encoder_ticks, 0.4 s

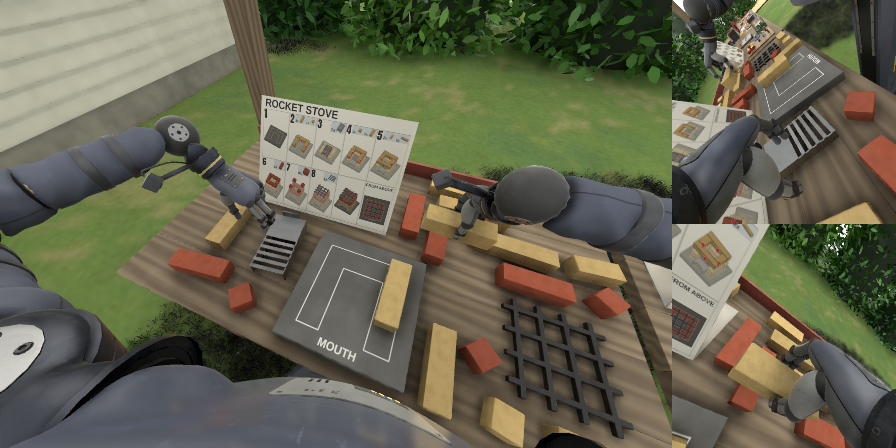R joints 89 54 -89 131 52 -90 89, 476 -194 939, 0 0 -100, 97 -22 0, 42, tips 15 17 124, 24 74 126, 6 74 126, -10 43 56, -22 42 51. L joints 71 75 -74 107 120 -75 -72, 416 290 904, 0 -1 -100, 14 99 -1, 66, tips 15 -6 125, 24 -87 125, 6 -88 126, -10 -40 66, -22 -39 60. Torso joints 637. Base. Camera 123 15 1340, 59 12 -80, 21 -98 0
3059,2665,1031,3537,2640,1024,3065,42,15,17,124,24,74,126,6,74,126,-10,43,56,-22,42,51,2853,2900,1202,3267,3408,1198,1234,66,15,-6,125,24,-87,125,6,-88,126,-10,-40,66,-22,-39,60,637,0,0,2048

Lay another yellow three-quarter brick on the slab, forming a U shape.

3061,2412,1021,3553,2659,879,3276,27,18,52,114,22,55,121,5,55,119,-10,43,56,-21,41,51,2843,2915,1175,3087,3439,1131,1052,67,15,-6,125,24,-88,125,6,-88,126,-10,-40,66,-21,-39,60,637,0,0,2048
